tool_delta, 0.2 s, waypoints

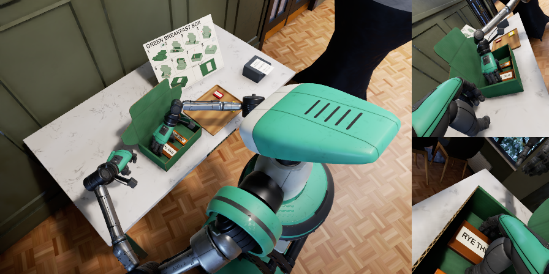R -154 1067 608, -1 100 0, -61 -1 -79, 77, tips 15 -1 125, 21 91 126, 4 90 125, -13 93 122, -28 91 109. L -264 923 439, 4 99 17, -23 17 -96, 30, tips 15 -25 124, 21 -70 125, 4 -69 125, -13 -70 121, -28 -72 109. Base. Camera 1864, 3 85 53, 100 -3 0

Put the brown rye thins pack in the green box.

R500500498500500500504t500499499i500501500m500504500r500501500l500504498 L500500500500500500499t500500500i500500500m500500500r500500500 B500500500
